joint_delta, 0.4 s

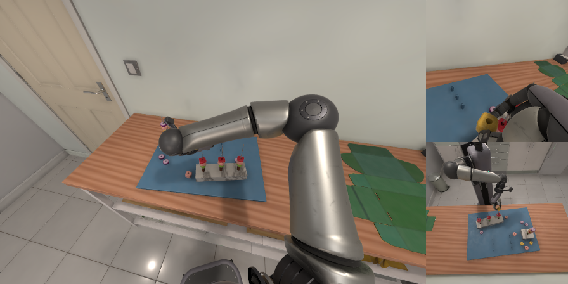R joints 124 22 62 110 80 97 -7, 507 -62 234, 50 7 -86, 13 -99 0, 8, tips 13 25 104, 14 54 105, 6 37 53, -8 36 47. Torso joints 821. Base. Camera 129 -20 636, 68 -16 -72, -23 -97 0

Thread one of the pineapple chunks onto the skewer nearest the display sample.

R430473447506439459572492t503527488i505471486m500500500r500500500 B500500500
